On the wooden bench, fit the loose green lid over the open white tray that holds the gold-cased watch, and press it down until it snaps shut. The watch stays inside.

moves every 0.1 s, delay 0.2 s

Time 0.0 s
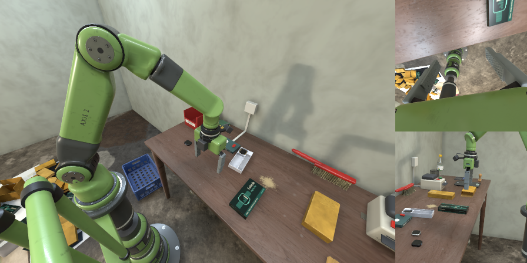C538 R511606339500600500570500428104

hold
R509503497501500499500
R524507493502500497500
R538512490504500496500
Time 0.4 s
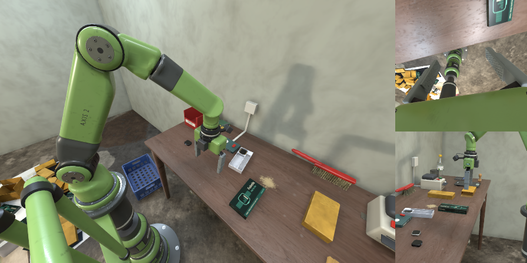C538 R511606339500600500570500428104

R546516488505500495500
R549520487506500495500
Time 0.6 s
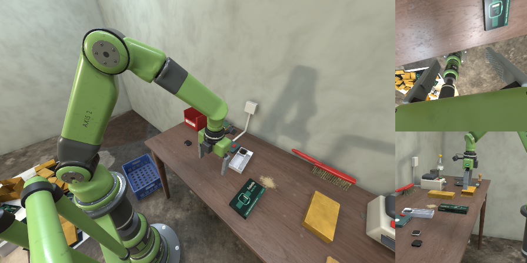C538 R517608337502600502570500428104

R550523486506500494500
R548526487505500494500
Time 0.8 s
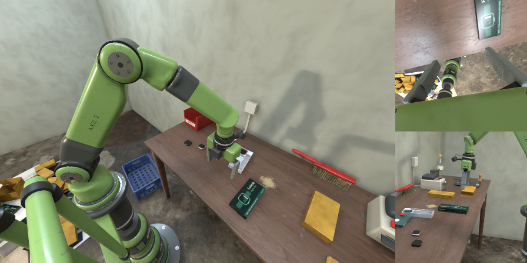C538 R526611335505600506570500428104

R544529488505500493500
R541534489505500493500
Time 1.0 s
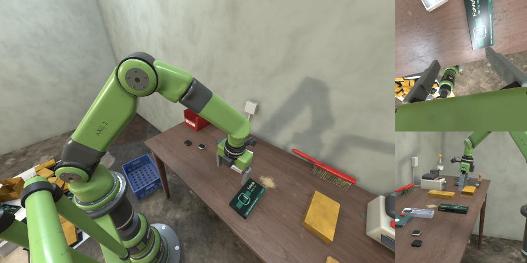C538 R536616332509599510570501428104

R537539490506500493500
R531540493505500494500
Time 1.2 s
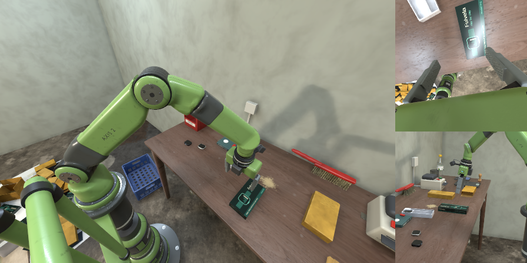C538 R545622330513598513570500428104

R523537495504500495500
R513526497503500496500
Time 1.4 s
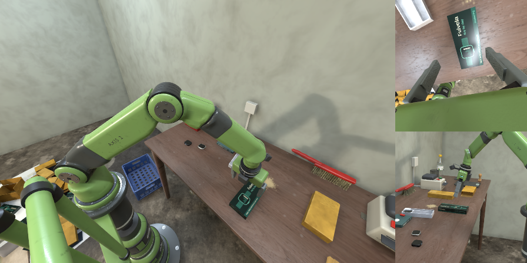C538 R552630328517597517570500428104

R506513499
hold
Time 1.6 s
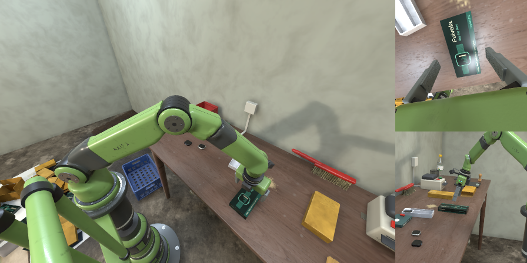C538 R556637327520596519570500428104

hold
hold
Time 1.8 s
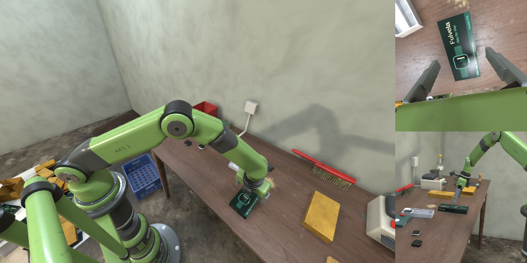C538 R557639327521596520570500428104

R499514500
R499529501
R499535500
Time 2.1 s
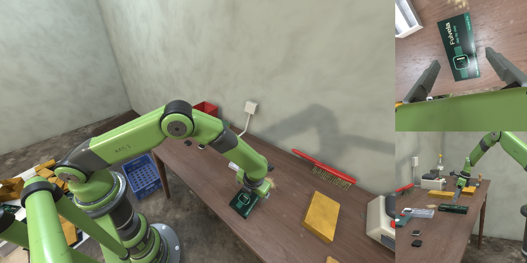C538 R557639327521596520570500428104

R500529500500500500490
R500520500
